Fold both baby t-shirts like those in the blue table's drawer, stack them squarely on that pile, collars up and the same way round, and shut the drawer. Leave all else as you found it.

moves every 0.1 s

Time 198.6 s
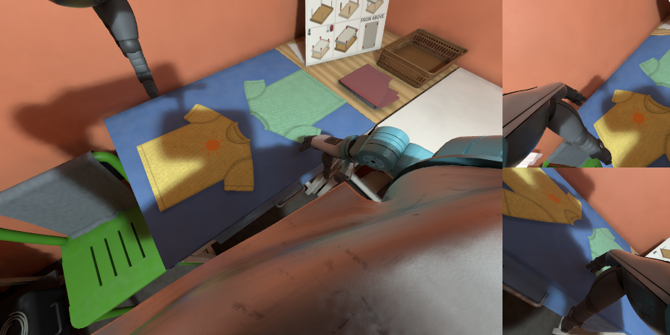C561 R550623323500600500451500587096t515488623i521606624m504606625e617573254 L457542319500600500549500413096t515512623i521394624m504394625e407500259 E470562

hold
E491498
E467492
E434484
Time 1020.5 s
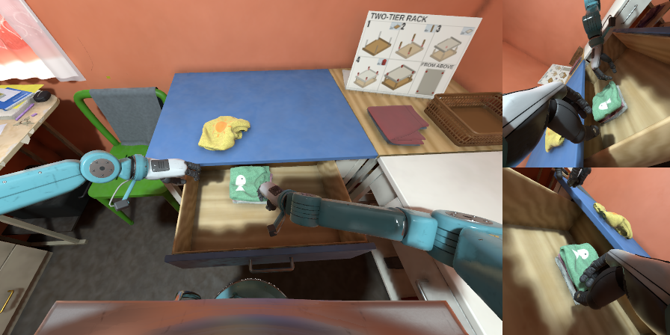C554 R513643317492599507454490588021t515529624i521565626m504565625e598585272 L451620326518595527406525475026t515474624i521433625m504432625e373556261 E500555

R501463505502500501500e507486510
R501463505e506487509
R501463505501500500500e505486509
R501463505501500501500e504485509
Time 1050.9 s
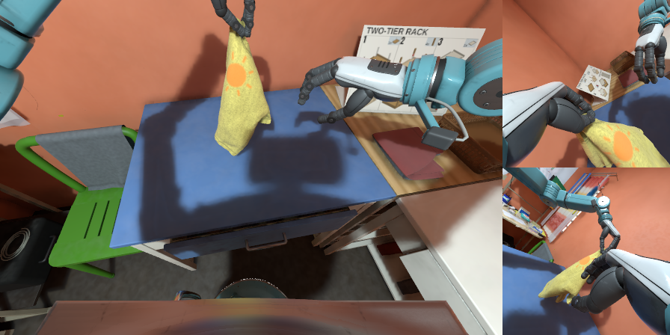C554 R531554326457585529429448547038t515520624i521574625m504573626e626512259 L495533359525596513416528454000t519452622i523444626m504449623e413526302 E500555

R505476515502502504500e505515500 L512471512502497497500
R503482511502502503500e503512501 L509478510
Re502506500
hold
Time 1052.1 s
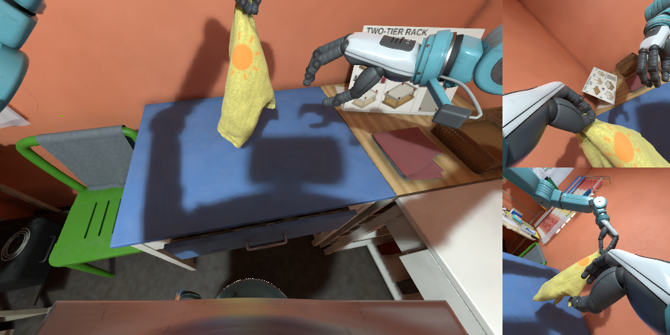C554 R533547331454583532432444548038t515520624i521574625m504573626e627517260 L499525363527595515417531453000t519452622i523444626m504449623e419521303 E500555

hold
hold
hold
hold
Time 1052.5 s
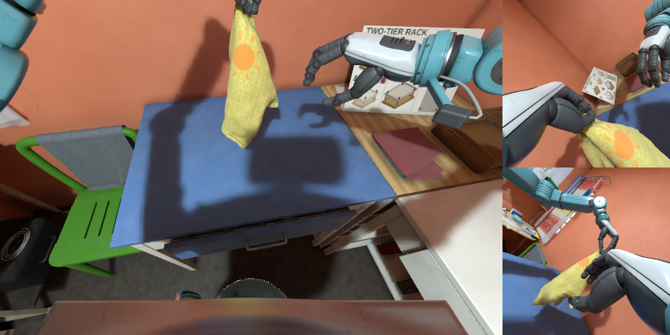C554 R533547331454583532432444548038t515520624i521574625m504573626e627517260 L499525363527595515418531453000t519452622i523444626m504449623e419521303 E500555

hold
hold
hold
hold
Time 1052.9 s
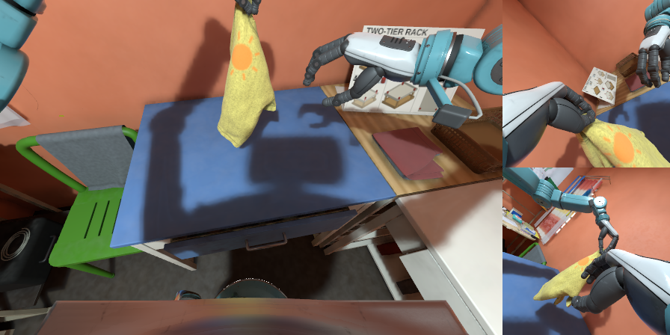C554 R533547331454583532432444548038t515520624i521574625m504573626e627517260 L499525363527595515418531453000t519452622i523444626m504449623e419521303 E500555

hold
hold
hold
hold
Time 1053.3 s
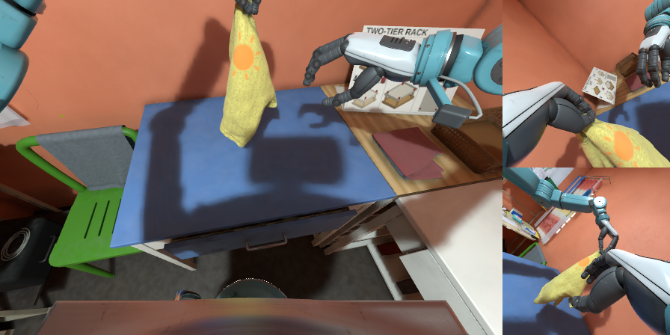C554 R533547331454583532432444548038t515520624i521574625m504573626e627517260 L499525363527595515418531453000t519452622i523444626m504449623e419521303 E500555

hold
hold
hold
hold
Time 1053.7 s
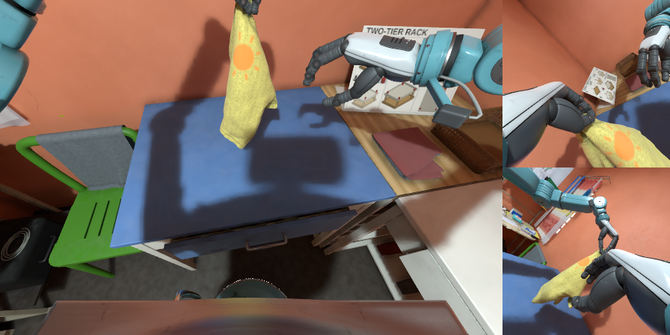C554 R533547331454583532432444548038t515520624i521574625m504573626e627517260 L499525363527595515418531453000t519452622i523444626m504449623e419521303 E500555

hold
hold
hold
hold
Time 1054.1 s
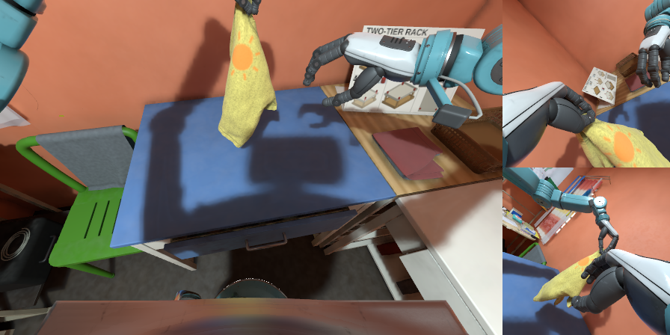C554 R533547331454583532432444548038t515520624i521574625m504573626e627517260 L499525363527595515417531453000t519452622i523444626m504449623e419521303 E500555

hold
hold
hold
hold
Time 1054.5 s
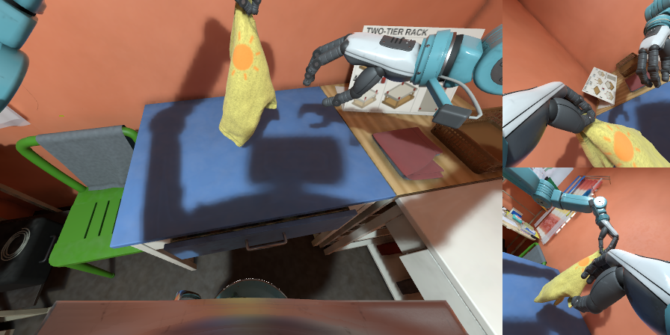C554 R533547331454583532432444548038t515520624i521574625m504573626e627517260 L499525363527595515418531453000t519452622i523444626m504449623e419521303 E500555

hold
hold
hold
hold
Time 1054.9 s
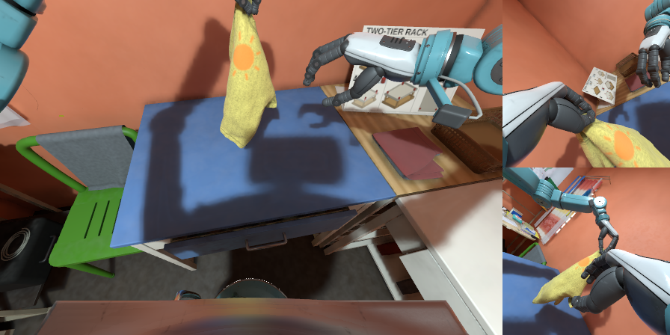C554 R533547331454583532432444548038t515520624i521574625m504573626e627517260 L499525363527595515418531453000t519452622i523444626m504449623e419521303 E500555

hold
hold
hold
R500499510500495499500t500498500i500502500m500502500 L498500496500507501500
R499498520499490499500 L496501492500513502500
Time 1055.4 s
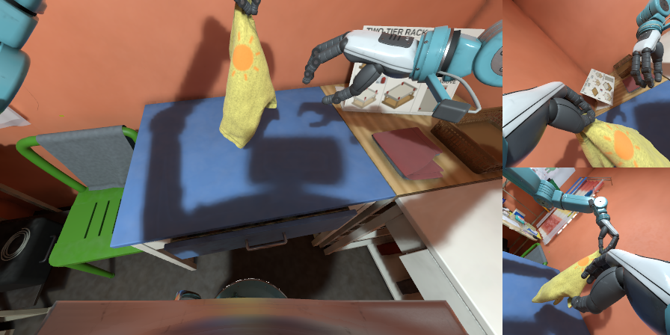C554 R533547333454583530430445545040t515519624i521575625m504574626e627518261 L498525362527595514414530458000t518452622i523444626m504449623e419522303 E500555

R498497525499486500500 L495503491499516502500
R497496525500486500500 L495502490499517502500
R498495524501486500500 L495501489500517503500i496523489
R498495524500487499500 L495501489500517503500
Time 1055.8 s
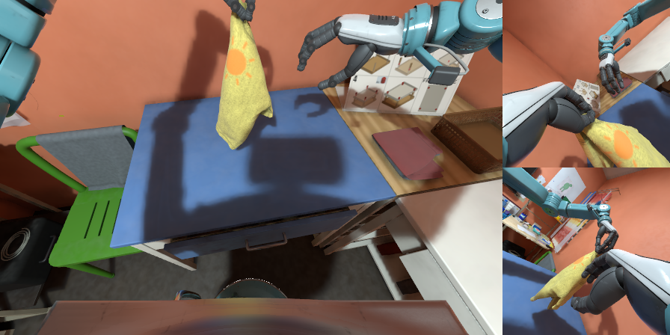C554 R532546342450584521423445532042t515518624i522575625m504575626e622525273 L496526358526596508407527477000t518452621i523445626m504449623e422522304 E500555

R498496524500487499500 L495502490499517503500
R498496524500487499500e475512531 L495502490499517502500
R498496524500487500500e472513531 L496502489499517502500
R498496524500487500500e467510532 L496502489499517503500
